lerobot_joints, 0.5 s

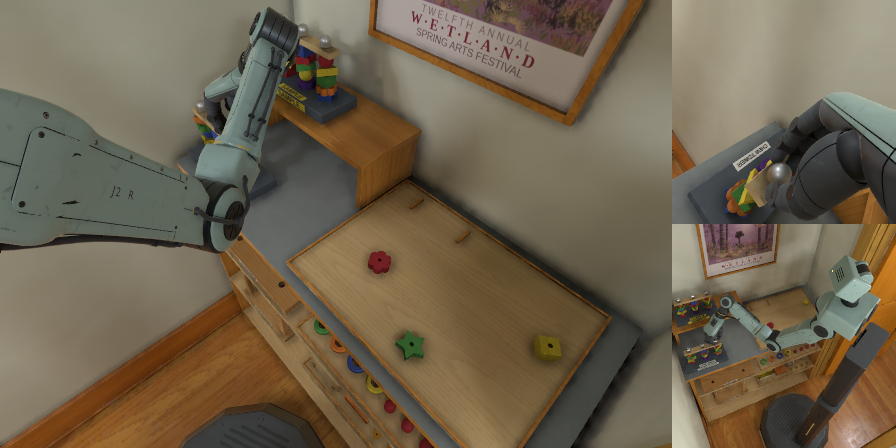R joints -8 28 89 39 -105 -65, 605 204 177, 0 2 -100, 4 100 2, 22, tips 19 35 149, 31 76 150, 8 76 149, -13 49 80. Torso joints 833. Base. Camera 55 -283 678, 59 25 -76, 39 -92 0
{"j1.pos": -7.9, "j2.pos": 27.5, "j3.pos": 89.1, "j4.pos": 39.2, "j5.pos": -104.6, "j6.pos": -65.2, "grip.pos": 19, "thumb_x.pos": 18.8, "thumb_y.pos": 35.1, "thumb_z.pos": 148.6, "index_x.pos": 30.8, "index_y.pos": 75.8, "index_z.pos": 149.9, "middle_x.pos": 7.9, "middle_y.pos": 76.3, "middle_z.pos": 149.4, "ring_x.pos": -13.4, "ring_y.pos": 48.6, "ring_z.pos": 79.5, "t1.pos": 832.7, "forward.pos": 0.0, "left.pos": 0.0, "turn_left.pos": 0.0}

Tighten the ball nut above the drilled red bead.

{"j1.pos": -13.3, "j2.pos": 15.9, "j3.pos": 107.5, "j4.pos": 17.1, "j5.pos": -88.8, "j6.pos": -23.0, "grip.pos": 3, "thumb_x.pos": 20.9, "thumb_y.pos": 52.9, "thumb_z.pos": 143.4, "index_x.pos": 29.5, "index_y.pos": 66.5, "index_z.pos": 147.3, "middle_x.pos": 8.0, "middle_y.pos": 69.0, "middle_z.pos": 146.6, "ring_x.pos": -13.4, "ring_y.pos": 48.7, "ring_z.pos": 73.6, "t1.pos": 832.8, "forward.pos": 0.0, "left.pos": 0.0, "turn_left.pos": 0.0}
